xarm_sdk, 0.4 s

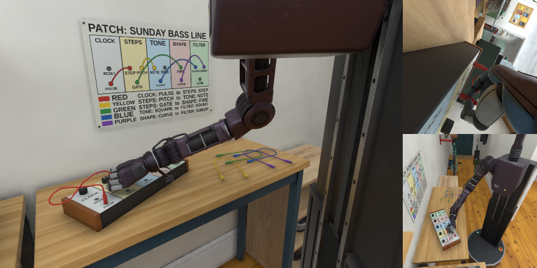R 446 -204 64, 93 -7 -37, 7 100 0, 0, tips 14 30 90, 16 45 92, 5 38 53, -8 36 46, -19 35 42. Base. Camera 80 313 378, 18 -94 -28, -98 -18 -2
arm.set_servo_cartesian([445.8, -203.5, 64.1, 179.2, 68.5, 175.0])
arm.set_gripper_position(0)
arm.move_thumb(13.5, 29.5, 90.0)
arm.move_index(15.6, 45.4, 92.1)
arm.move_middle(5.2, 38.1, 52.7)
arm.move_ring(-8.2, 36.2, 46.5)
arm.move_little(-18.7, 35.3, 42.2)
base.move(0.0, 0.0, 0.0)

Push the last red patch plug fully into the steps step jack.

arm.set_servo_cartesian([444.8, -204.4, 55.7, 179.6, 68.2, 175.2])
arm.move_thumb(19.7, 54.4, 72.0)
arm.move_index(21.6, 22.4, 71.1)
arm.move_ring(-8.4, 35.6, 47.0)
arm.move_little(-18.5, 35.3, 42.2)
base.move(0.1, 0.0, 0.0)
